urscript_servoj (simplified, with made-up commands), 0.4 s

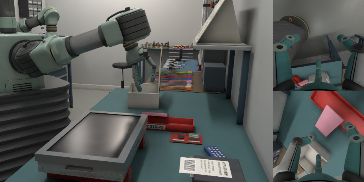R joints 122 53 -110 124 -136 115 71, 472 -323 164, 35 -31 -88, -66 59 -47, 100, tips 0 -14 148, 69 40 147, -70 40 147. L joints 112 72 -84 120 -124 141 53, 353 369 191, 0 0 -100, 56 83 0, 112, tips 0 64 147, 55 -32 146, -55 -31 147. Torso joints 266. Base. Camera -297 -1189 404, 61 75 -24, 78 -63 1
right: servoj([2.1324, 0.9316, -1.9269, 2.1667, -2.3682, 2.0073, 1.2362])
right: rq_move(75)
right: set_thumb([0.000, -0.014, 0.148])
right: set_index([0.069, 0.040, 0.147])
right: set_middle([-0.070, 0.040, 0.147])
left: servoj([1.9617, 1.2617, -1.4705, 2.1023, -2.1654, 2.4560, 0.9291])
left: rq_move(55)
left: set_thumb([0.000, 0.064, 0.147])
left: set_index([0.055, -0.032, 0.146])
left: set_middle([-0.055, -0.031, 0.147])
set_torso([0.266])
set_base([0.000, 0.000, 0.0000])

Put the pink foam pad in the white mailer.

right: rq_move(0)
right: set_thumb([0.000, -0.080, 0.147])
right: set_index([0.070, 0.041, 0.147])
left: rq_move(54)
left: set_thumb([0.000, 0.065, 0.147])
left: set_index([0.056, -0.032, 0.146])
left: set_middle([-0.055, -0.032, 0.147])
set_base([0.000, 0.000, 0.0001])
